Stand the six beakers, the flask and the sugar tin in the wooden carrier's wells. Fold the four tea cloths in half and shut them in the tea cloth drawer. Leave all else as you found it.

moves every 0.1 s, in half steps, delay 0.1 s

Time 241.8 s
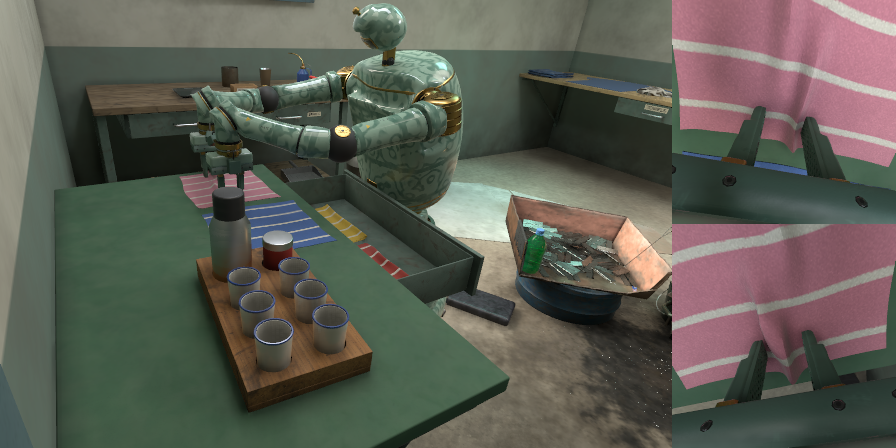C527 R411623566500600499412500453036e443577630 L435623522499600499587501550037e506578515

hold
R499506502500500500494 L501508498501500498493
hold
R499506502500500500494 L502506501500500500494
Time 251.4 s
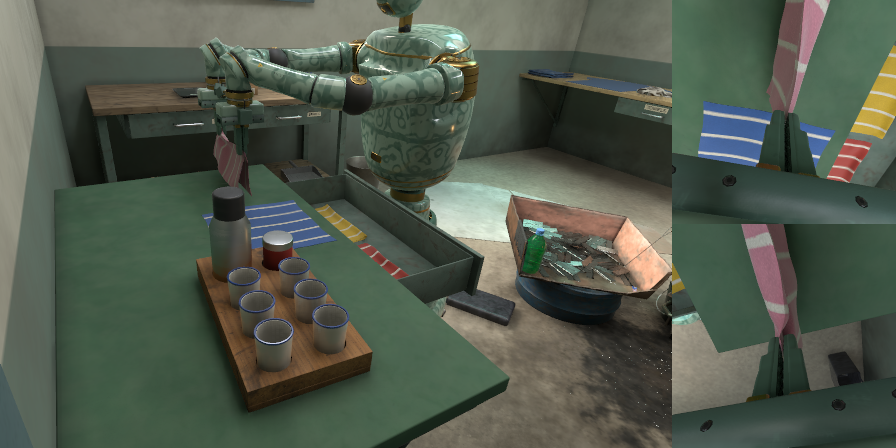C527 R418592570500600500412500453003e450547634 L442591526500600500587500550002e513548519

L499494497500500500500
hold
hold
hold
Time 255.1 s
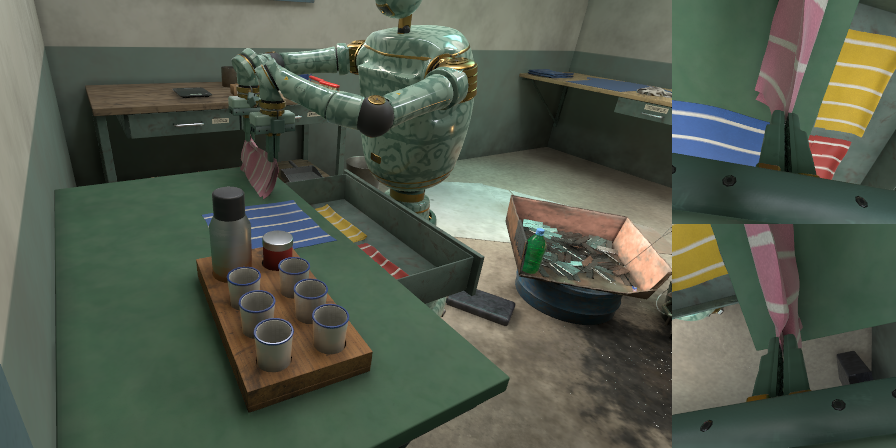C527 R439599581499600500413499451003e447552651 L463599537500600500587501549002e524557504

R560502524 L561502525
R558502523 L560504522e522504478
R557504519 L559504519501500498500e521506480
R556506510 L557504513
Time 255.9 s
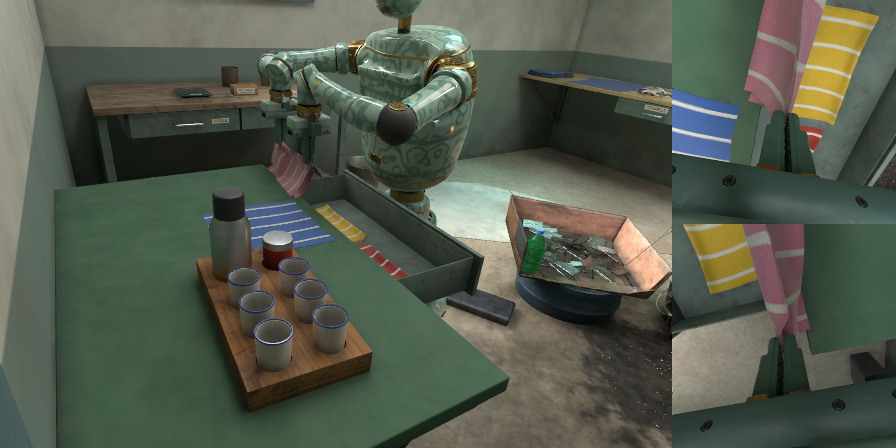C527 R462601585499600500413499451003e446551656 L486601542500600500587500549002e536558493

R537518478 L537518478
R528524473 L529520476
R518530470497500501500 L520528471497500501500
R513534468 L513532466
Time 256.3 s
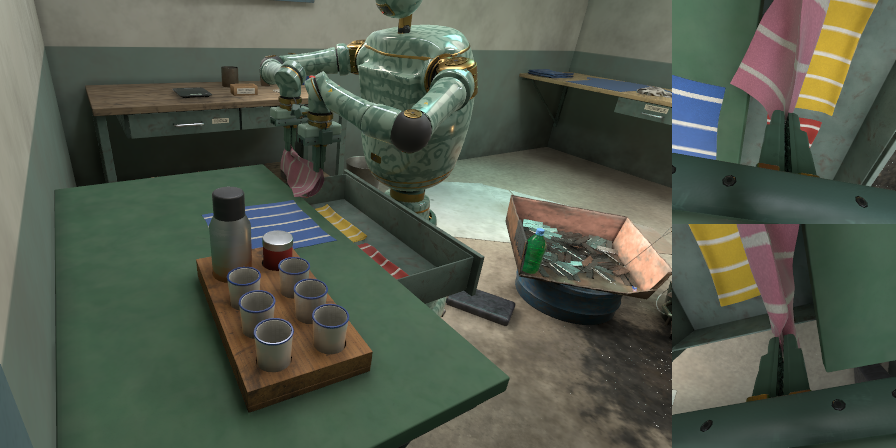C527 R468605581499600500413499451003e447555650 L492605538500600500587500549002e544560489

R511534468497500503500 L511534466499500502500
R511534468 L511536468499500502500e536534493
R508534469499500504500 L510536470499500504500
R508536475 L507536473497500503500
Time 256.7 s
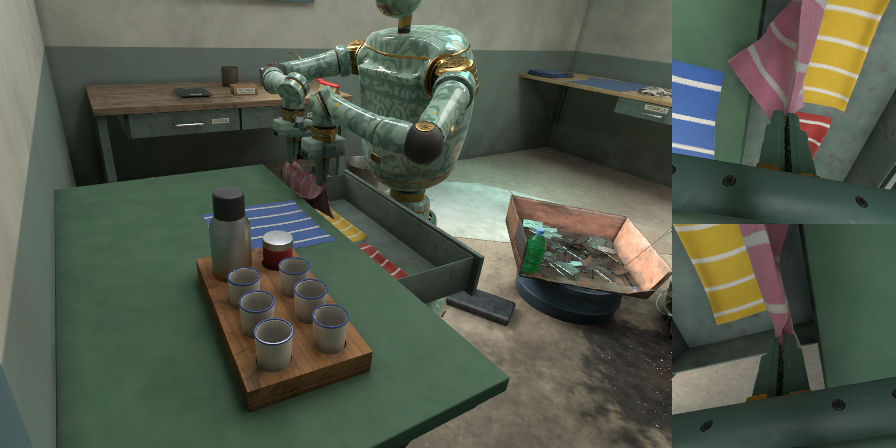C527 R471613574498600499413497451003e449560644 L495613531499600499587502549002e551566487

R508536484497500503500 L506536483496500505500
R507538492496500505500 L507538492
R506536500496500505500 L509536499498500506500
R509532503496500505500 L509534503498500506500
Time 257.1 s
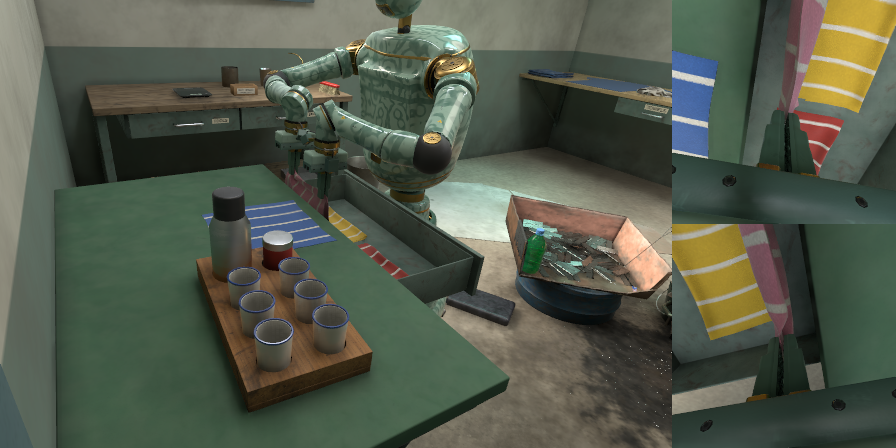C527 R472620571495600498413495451003e452566641 L496620527496600497587504549002e556572487

R514526509496500505500 L514528509496500505500
R519524513498500506500 L517524512496500505500
R523520514498500506500 L521520513498500506500
R525518513496500505500 L525518513498500506500
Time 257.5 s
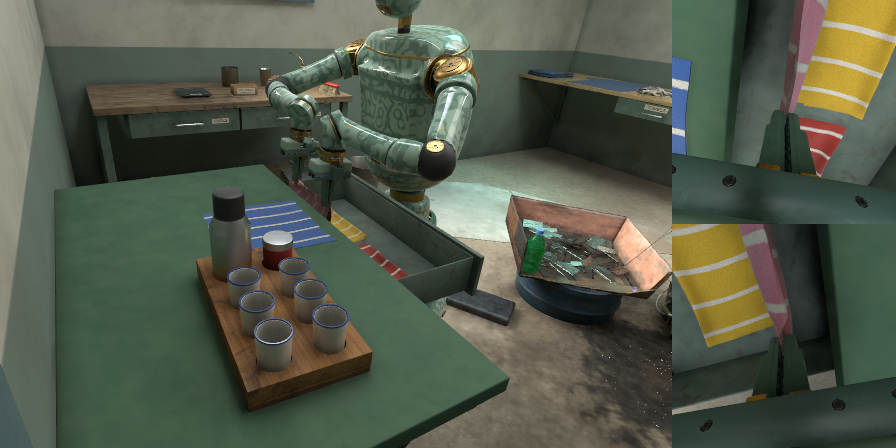C527 R475627573491600495413490451003e453570642 L499627529492600495587509549002e560576488

R525518513496500505500 L525518513496500505500
R523520514498500506500e509522505 L525520514496500505500
R523520514498500506500 L523520514496500505500
R523520512496500505500 L523520512498500506500
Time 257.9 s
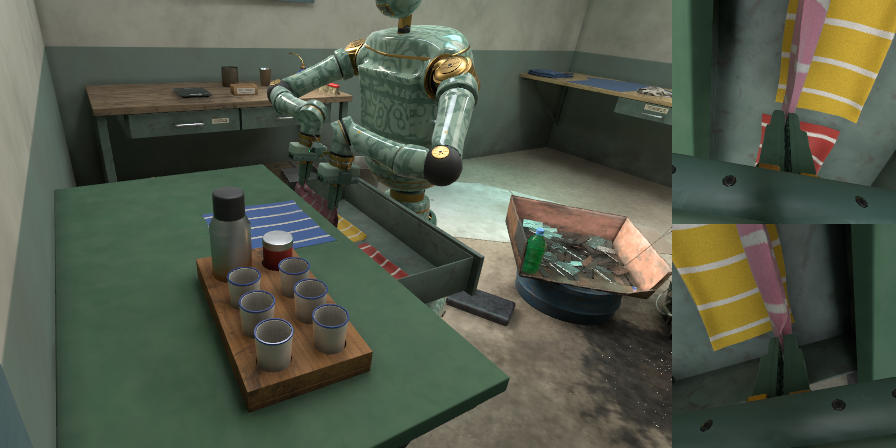C527 R480631575487599493414486451003e454574643 L504631532488599493586514549002e564579488

R522522511496500507500 L522520511497500508500
R522522511497500508500 L523522512496500507500
R523522514498500506500 L523522512496500505500
R522520511496500505500 L522522511496500505500
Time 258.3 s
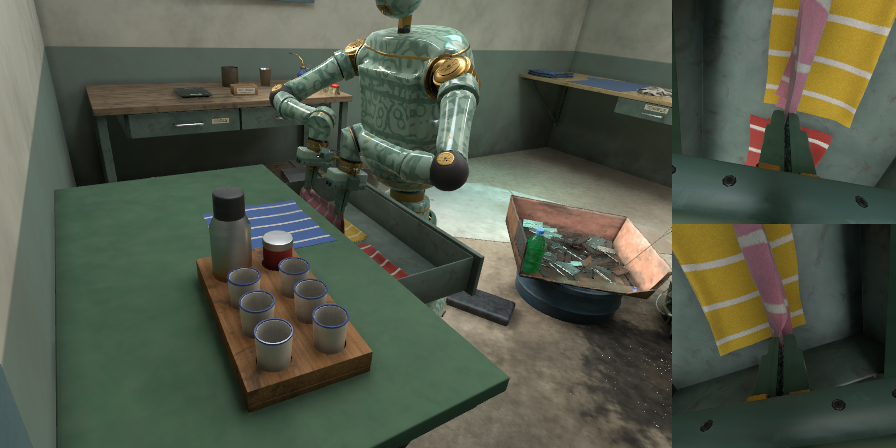C527 R484636578483598491415481452003e456578644 L509636534484598490586519548002e569582489

R521520513496500505500 L521522513496500505500
R522520511498500506500 L521520513498500506500
R522520511498500506500 L522520511498500506500
R522520511496500505500 L522520509496500505500
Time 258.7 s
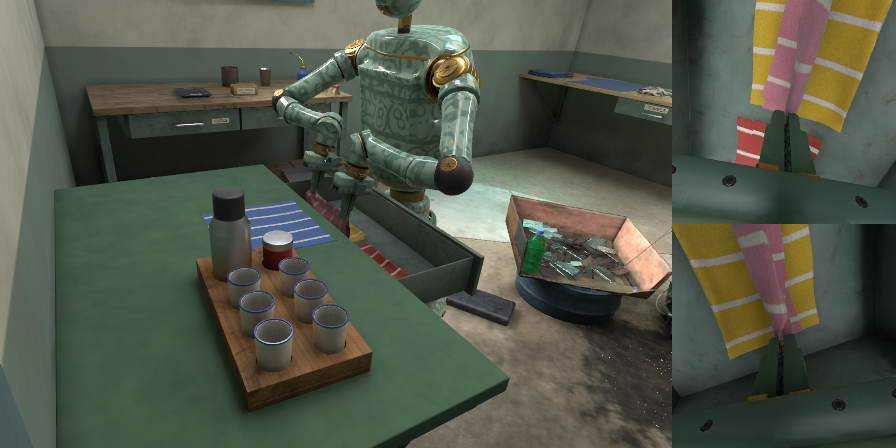C527 R489640580479597489416476452003e458581645 L513640537480597489585523548002e572585490

R519520513496500505500 L522520511496500505500
R519520513498500506500 L521520513498500506500
R522520511499500504500 L522520511499500504500
R520520511499500504500 L520518511499500504500
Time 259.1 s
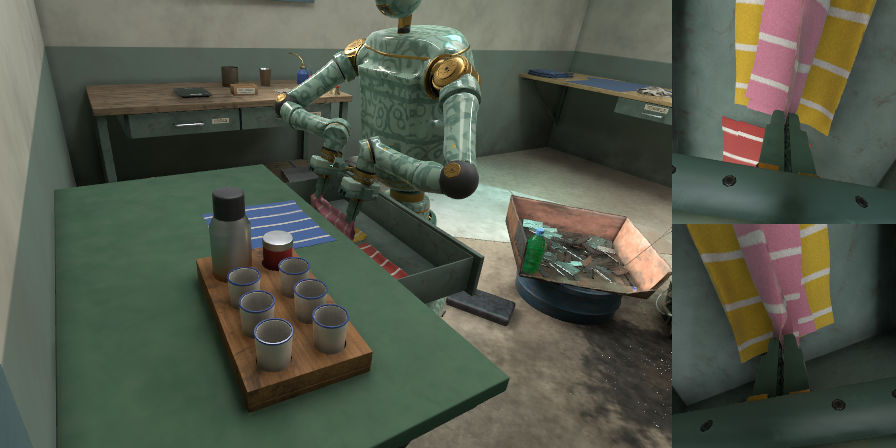C527 R492644582476596487416473453003e460585645 L517644539477597487584526547002e577588492

R520518511 L520516511
R520514511 L522516511
R520512511501500498500 L520514511
R518512510 L518512510501500498500
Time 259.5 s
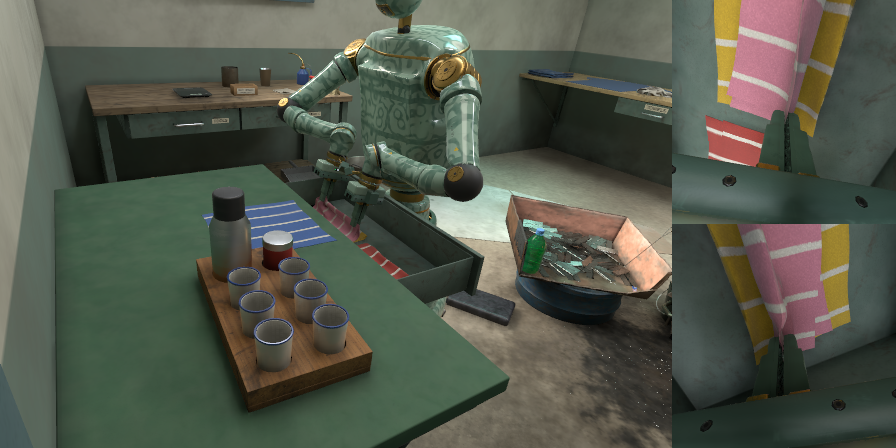C527 R497648585475596486417471453003e463588646 L522648541476596486584528547002e580590493

R516510509501500498500 L516510509
R514508509501500498500 L514508509501500498500
R511506506501500498500 L511506506501500498500
R507504504 L507502504
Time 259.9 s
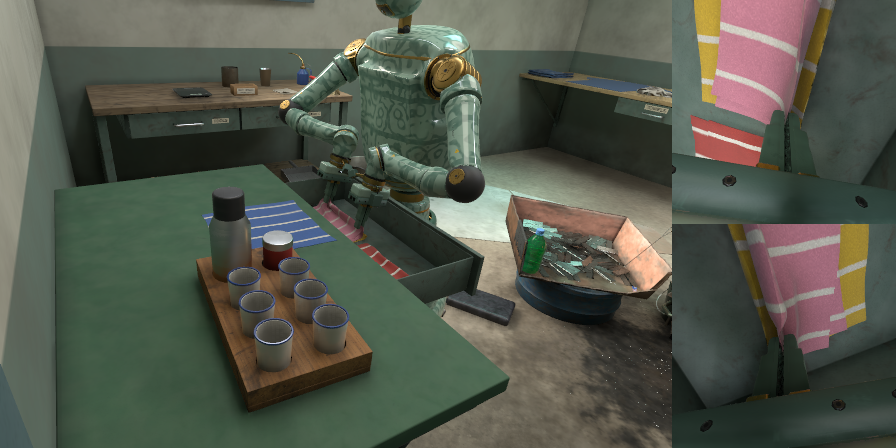C527 R500651587477596487416473452003e464590646 L525650543477596487584526547002e581591494

L504500501
R502500501 L502500501
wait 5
L500500500
hold
hold
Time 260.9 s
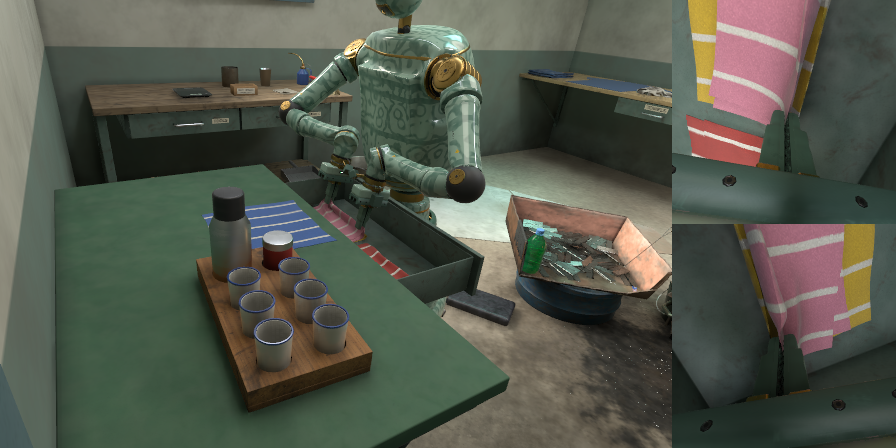C527 R501651587477596487416473452003e464591646 L525651543478597487584526548002e582591494

hold
R500498500500500500511 L499500502500500500512
hold
hold
hold
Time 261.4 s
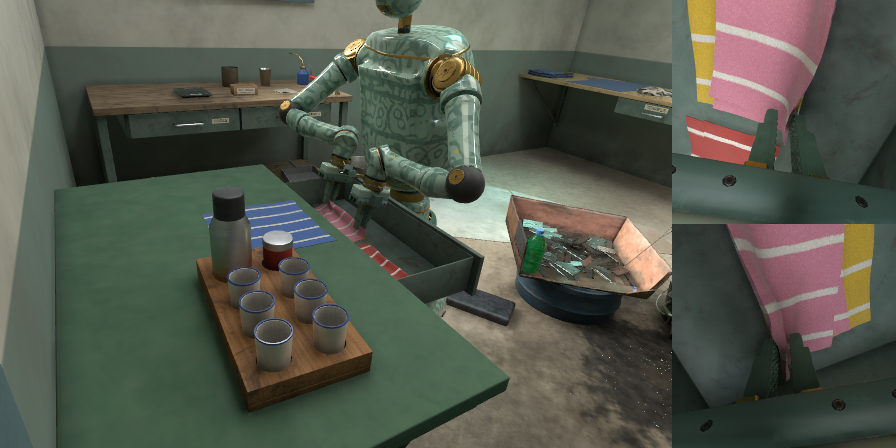C527 R500651587477596487416474452014e464591646 L525651543478597487584526548014e582592494

hold
hold
R504500501501500498500 L502498501501500498500
R505502504504500495500 L506500502501500496500
R509504505505500491500 L509502505504500493500
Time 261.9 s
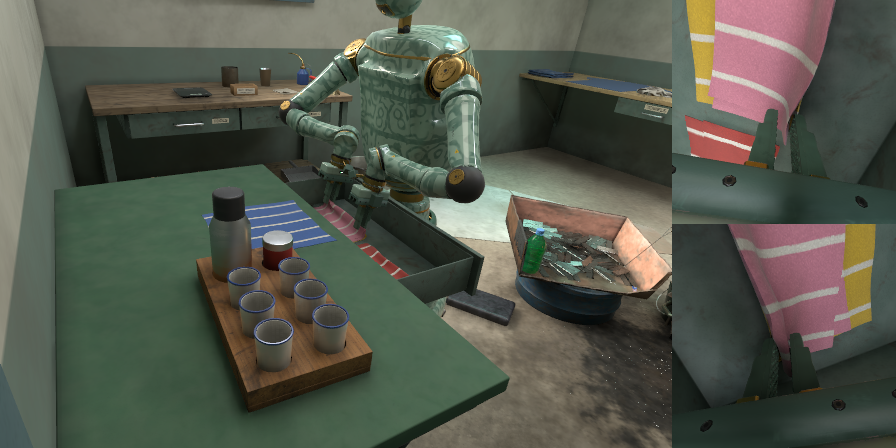C527 R501651587477597487416474452014e464591646 L525651543478597487584525548014e581592494

R511504506506500489500 L512504508506500489500
R514502509506500487500 L512502508506500487500
R514502509507500485500 L514502509509500486500
R510496508506500487500 L513496506508500488500
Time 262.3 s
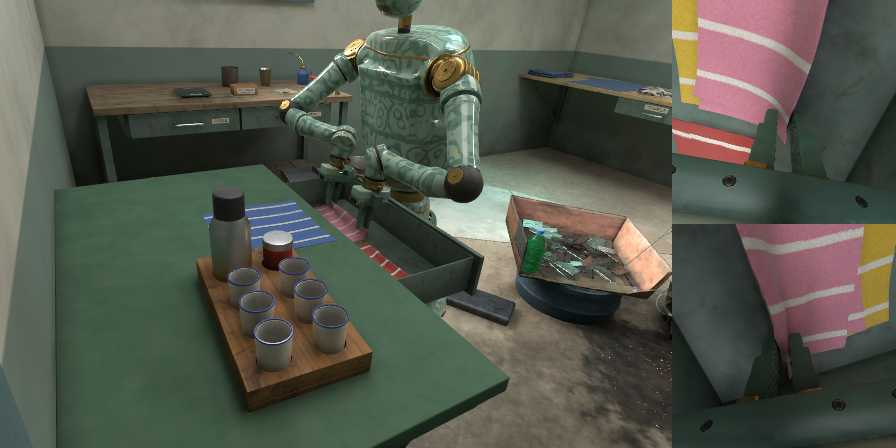C527 R503652588484598491414482452014e464590647 L527652545485598491586518548014e581591494

R509488505506500489500 L509490505506500489500
R506478502504500493500 L503480503503500492500
R502474501504500495500 L502474501504500495500
R498468499504500495500 L499468497504500495500
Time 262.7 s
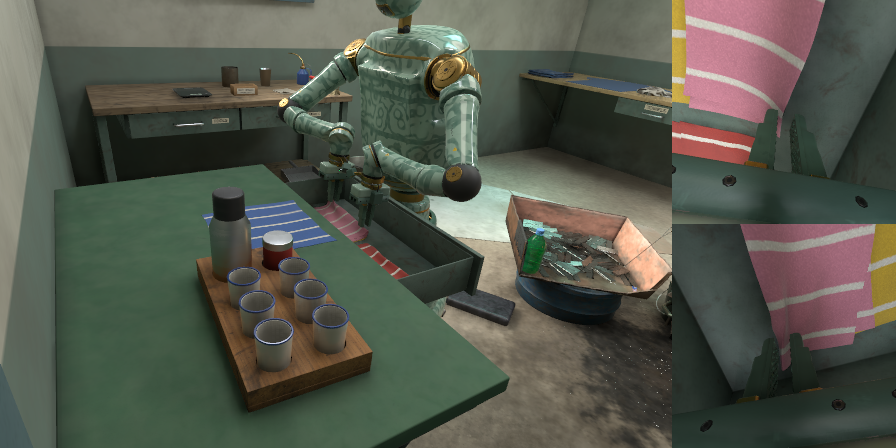C527 R505649589492600496413491451014e463589647 L529649546493600496587509549014e579590493

R494462498502500494500 L496464499502500494500
R491456497503500492500 L492458497503500492500
R487452496504500493500 L487452496504500493500
R479446493504498493500 L477446492504500493500
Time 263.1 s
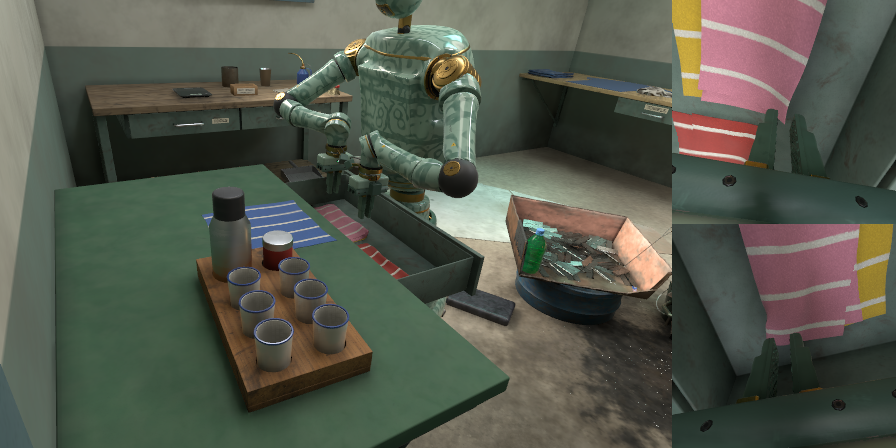C527 R503641589497600498413496451014e460584646 L528641545497600498587504549014e576587491

R469442492 L466442493502500494500
R453438489501500496500 L453438495501500496500
R441434489503500499506e473450510 L441434495501500498505
R432434488 L430434494
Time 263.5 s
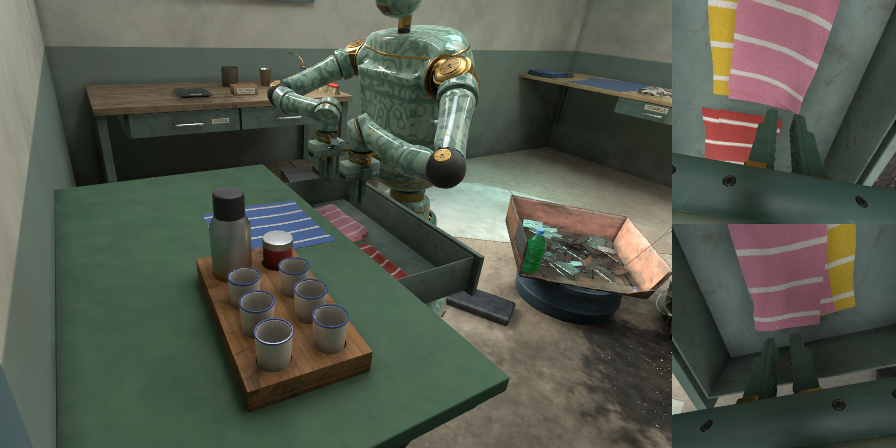C527 R497630587500600499413500450014e454574645 L521631544500600500587500549014e567580488

R428436489500500500508 L424436494500500500510e433462505
R423442491 L420440494e435466512
R423450496 L423448498500500500500
R450470498 L450470498
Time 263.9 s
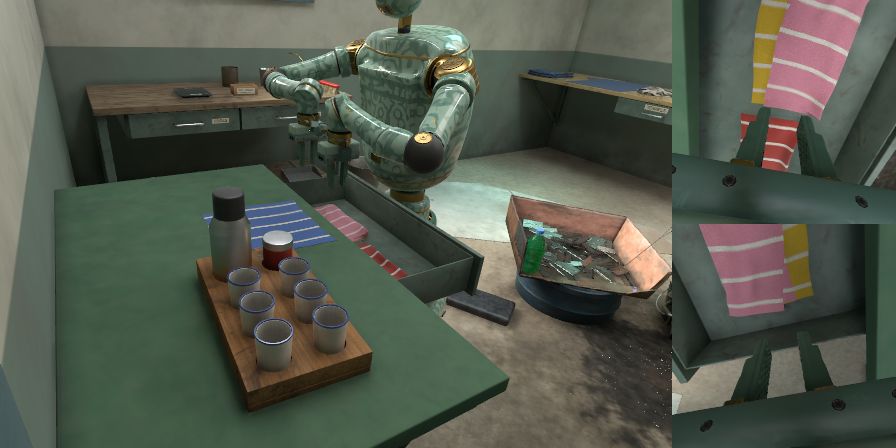C527 R482617584501600500413501451028e450564649 L506617543500600500587500549028e553572489

R481488500 L482488498
R500498500
hold
R494498500500500500508 L496498501500500500508
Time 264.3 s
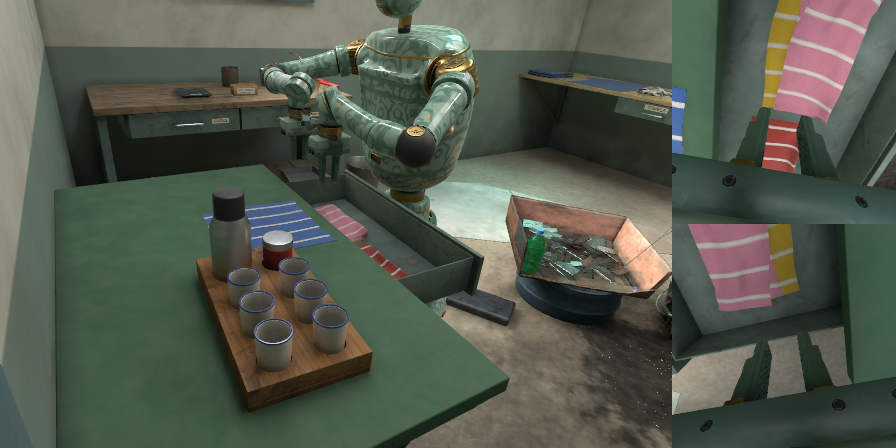C527 R476613584501600500413501451028e449561651 L500613542500600500587500549028e548569490

R465482497 L465482499
R432466494500500500508 L429466498500500500508
R412462492 L409462495
R406470490500500500508 L406468490500500500508e445482532
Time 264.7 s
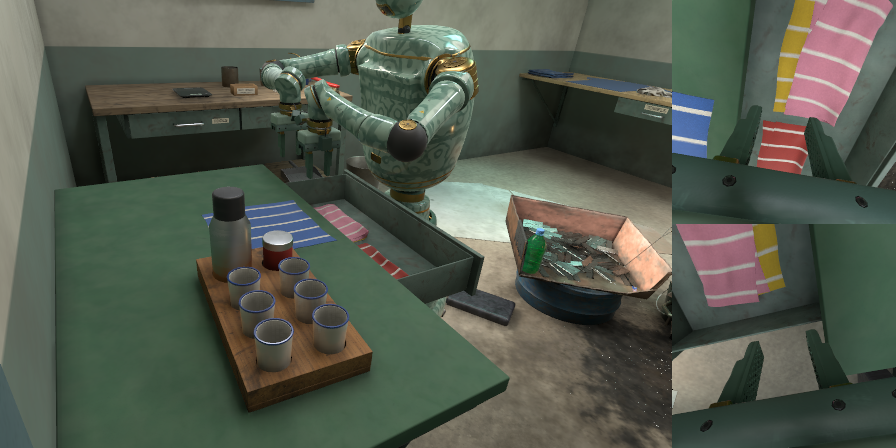C527 R466609583501600500413501451044e448558652 L490609542501600500587499549044e543567492

R406476484499500502500 L406476484e449490538
R406482477499500502509 L406482479499500502508e451494541
R407486476 L404488477
R409492476499500502508 L405490475499500502508
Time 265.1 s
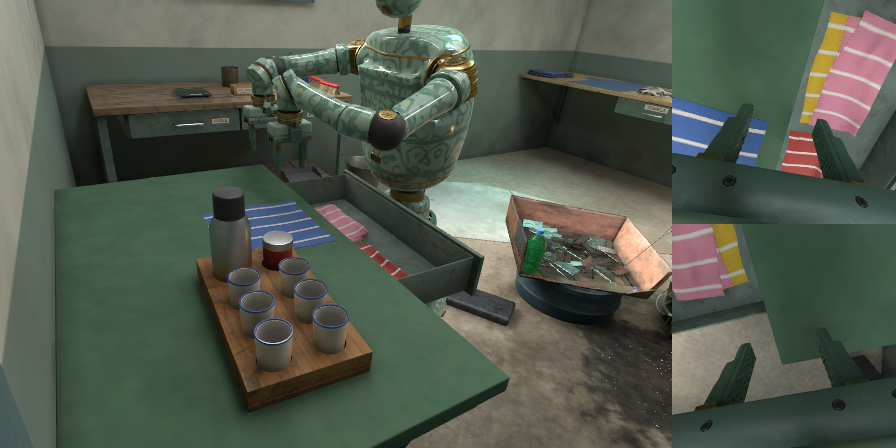C527 R446604579501600500413501451061e447555651 L470604538501600500587499549060e531563499

R415492476 L413490477
R427492480 L424492481
R448494485 L446494486
R470496490 L467496491
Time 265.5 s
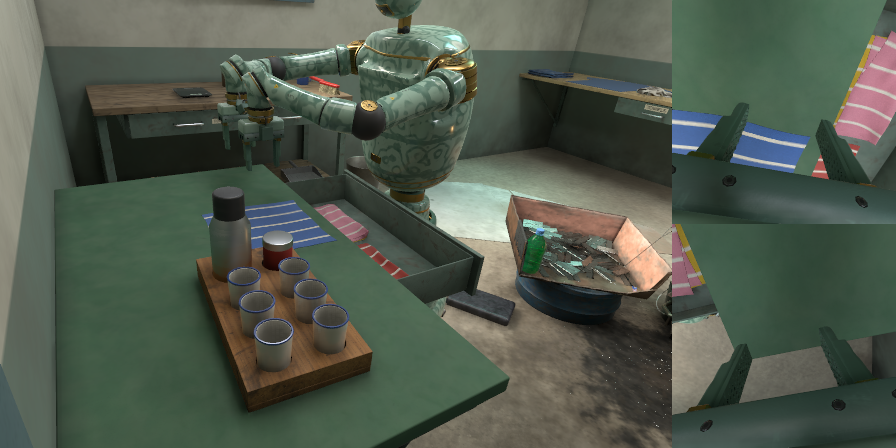C527 R430602575501600500413501451069e448555645 L453602533502600501587498549068e521561510

R487498496 L485498495
hold
R500500500 L500500500499500502500
hold
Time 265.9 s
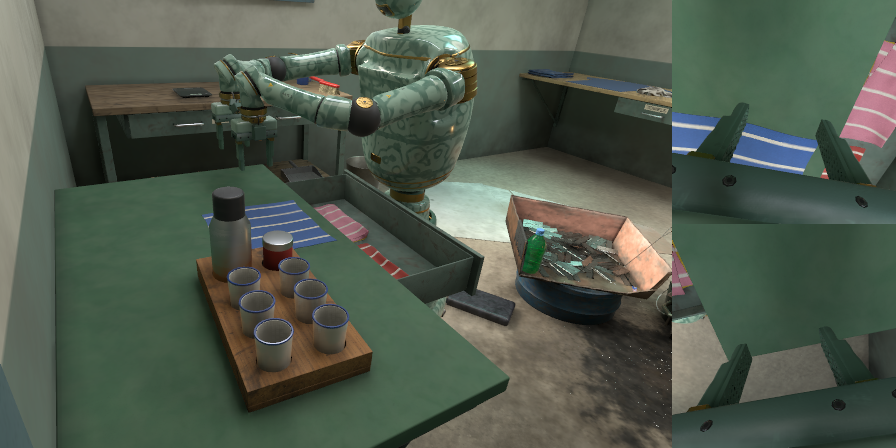C527 R427602574500600500413500451069e449554642 L450602532501600500587499549068e518560513

hold
B500506500
B500516500
B500529499
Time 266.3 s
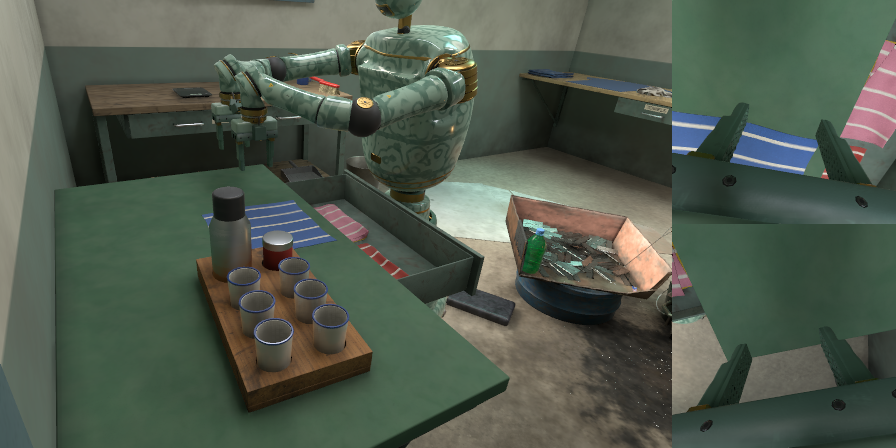C527 R427602573500600500413500451069e449554641 L450602531501600500587499549068e519560512

B501540499
B501550499
B500557500
B500562499
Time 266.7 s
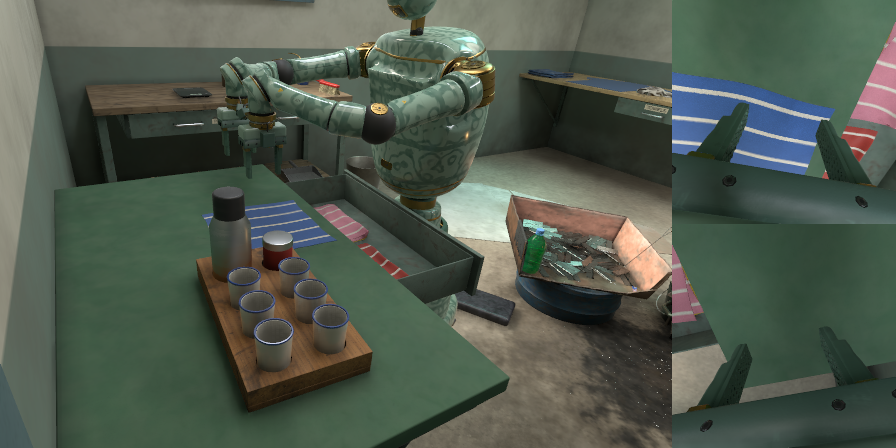C527 R435602557500600500413500451069e456554628 L459602516501600500587499549068e526560499

B501565499
B501567499
B501565500
B500561499
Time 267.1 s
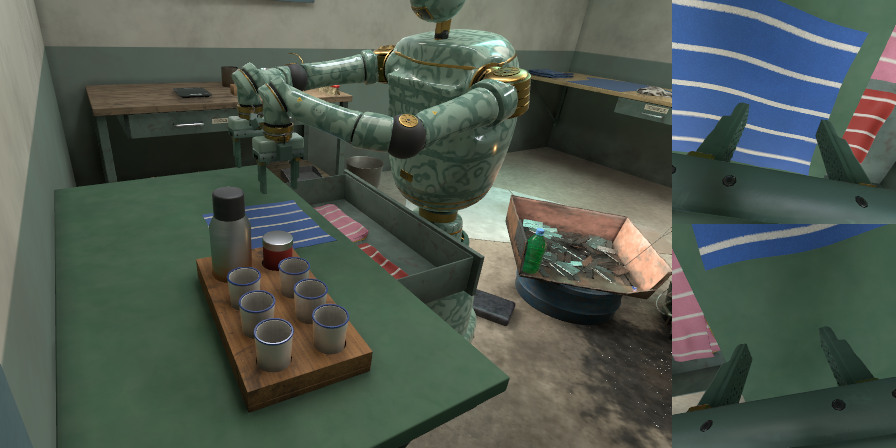C527 R448602534500600500413500451069e469554605 L472602492501600500587499549068e538560476

B500554499
B500546499
B501535500
B501524500
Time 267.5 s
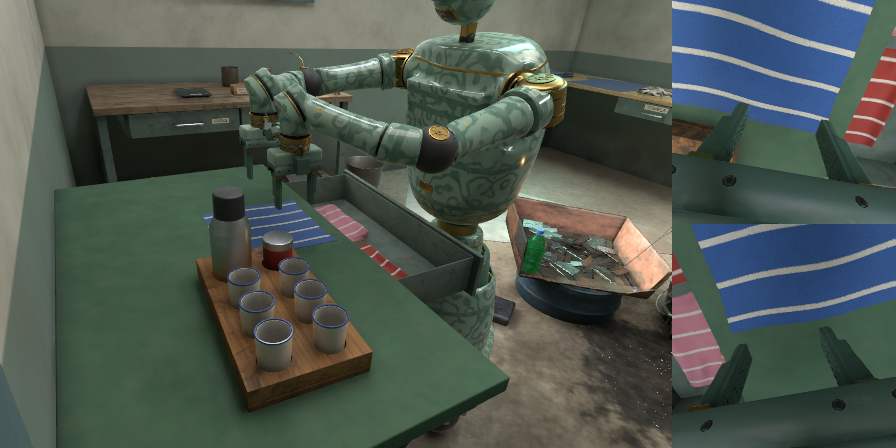C527 R459602515500600500413500451069e480554585 L482602473500600500587500549068e549560455

B500512500
hold
hold
hold
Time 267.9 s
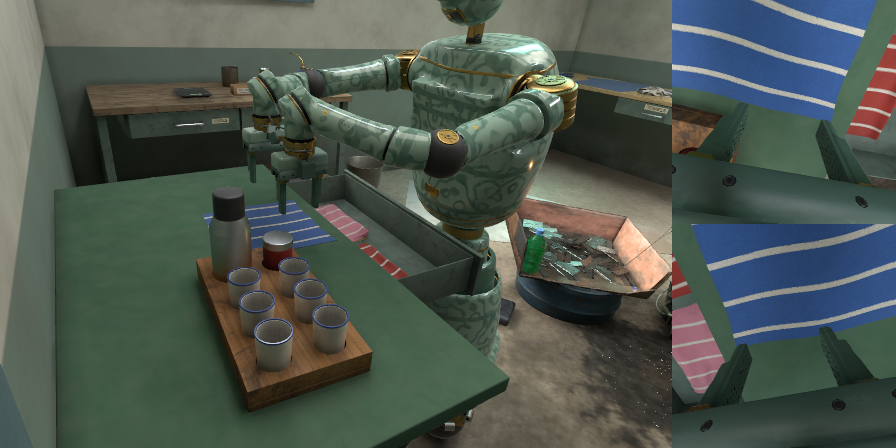C527 R461602511500600500413500451069e483554579 L484602469500600500587499549068e552560450

hold
hold
hold
R496504499 L496504499
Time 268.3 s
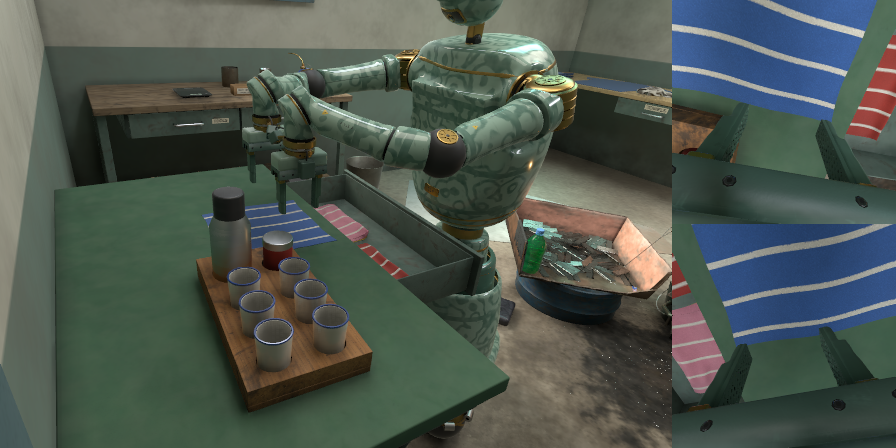C527 R461602511500600500413500451069e483554579 L484602469501600500587499549068e552560450

R489510496 L489510494
R478522491 L478522491
R468532488500502500500 L468530488
R465540485 L463540484499502502500
